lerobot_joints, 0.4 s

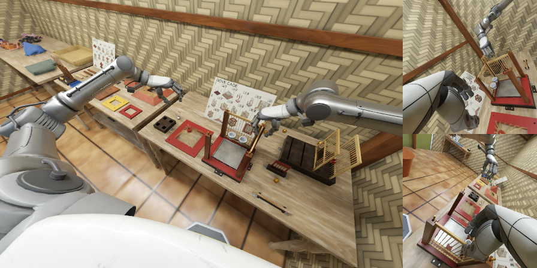R joints 75 62 -76 120 92 -48 -4, 569 -107 291, -4 -5 -100, 24 97 -6, 24, tips 15 31 134, 25 70 136, 7 71 135, -11 78 132. L joints 31 70 -18 105 112 -58 -41, 620 328 327, 15 -31 -94, -40 85 -35, 44, tips 14 -20 134, 25 -81 136, 6 -81 135, -11 -82 131. Torso joints 821. Base. Camera 130 26 735, 61 20 -77, 31 -95 0
{"right_j1.pos": 75.5, "right_j2.pos": 62.1, "right_j3.pos": -75.8, "right_j4.pos": 120.0, "right_j5.pos": 91.6, "right_j6.pos": -48.4, "right_j7.pos": -4.0, "right_grip.pos": 23, "right_thumb_x.pos": 15.3, "right_thumb_y.pos": 30.9, "right_thumb_z.pos": 134.0, "right_index_x.pos": 25.0, "right_index_y.pos": 70.4, "right_index_z.pos": 135.5, "right_middle_x.pos": 6.8, "right_middle_y.pos": 71.0, "right_middle_z.pos": 134.8, "right_ring_x.pos": -11.0, "right_ring_y.pos": 77.5, "right_ring_z.pos": 131.7, "left_j1.pos": 30.6, "left_j2.pos": 70.1, "left_j3.pos": -18.2, "left_j4.pos": 104.7, "left_j5.pos": 112.3, "left_j6.pos": -58.0, "left_j7.pos": -40.6, "left_grip.pos": 43, "left_thumb_x.pos": 13.6, "left_thumb_y.pos": -20.5, "left_thumb_z.pos": 133.9, "left_index_x.pos": 24.9, "left_index_y.pos": -80.5, "left_index_z.pos": 135.6, "left_middle_x.pos": 6.4, "left_middle_y.pos": -81.1, "left_middle_z.pos": 135.4, "left_ring_x.pos": -11.1, "left_ring_y.pos": -81.7, "left_ring_z.pos": 131.2, "t1.pos": 821.1, "forward.pos": 0.0, "left.pos": 0.0, "turn_left.pos": 0.0}

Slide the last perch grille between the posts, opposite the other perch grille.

{"right_j1.pos": 71.5, "right_j2.pos": 70.8, "right_j3.pos": -76.2, "right_j4.pos": 125.4, "right_j5.pos": 72.5, "right_j6.pos": -47.3, "right_j7.pos": 26.5, "right_grip.pos": 23, "right_thumb_x.pos": 15.5, "right_thumb_y.pos": 30.7, "right_thumb_z.pos": 134.0, "right_index_x.pos": 25.0, "right_index_y.pos": 69.7, "right_index_z.pos": 134.9, "right_middle_x.pos": 6.8, "right_middle_y.pos": 71.0, "right_middle_z.pos": 134.8, "right_ring_x.pos": -11.0, "right_ring_y.pos": 72.5, "right_ring_z.pos": 131.7, "left_j1.pos": 30.6, "left_j2.pos": 70.1, "left_j3.pos": -18.2, "left_j4.pos": 104.6, "left_j5.pos": 112.3, "left_j6.pos": -58.1, "left_j7.pos": -40.7, "left_grip.pos": 43, "left_thumb_x.pos": 13.8, "left_thumb_y.pos": -21.0, "left_thumb_z.pos": 134.0, "left_index_x.pos": 25.0, "left_index_y.pos": -80.4, "left_index_z.pos": 135.5, "left_middle_x.pos": 6.4, "left_middle_y.pos": -81.2, "left_middle_z.pos": 135.5, "left_ring_x.pos": -11.1, "left_ring_y.pos": -82.4, "left_ring_z.pos": 131.1, "t1.pos": 821.1, "forward.pos": 0.1, "left.pos": -0.1, "turn_left.pos": 0.0}
